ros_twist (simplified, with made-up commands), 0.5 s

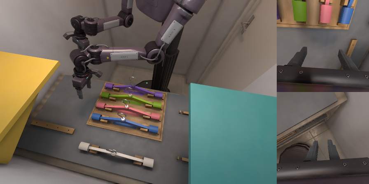R 505 -232 1004, 28 0 -96, 30 -95 9, 24. L 611 77 1006, 27 7 -96, 70 66 25, 80. Base. Camera 586 565 1595, -31 -44 -84, -82 58 -1

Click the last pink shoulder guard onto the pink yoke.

right_twist: {linear: {x: 0.000, y: 0.000, z: 0.000}, angular: {x: 0.00, y: 0.00, z: 0.00}}
right_gripper: {position: 0.024}
left_twist: {linear: {x: 0.045, y: -0.102, z: 0.071}, angular: {x: -0.13, y: -0.59, z: -0.05}}
left_gripper: {position: 0.080}
cmd_vel: {linear: {x: 0.000, y: 0.000}, angular: {z: 0.000}}
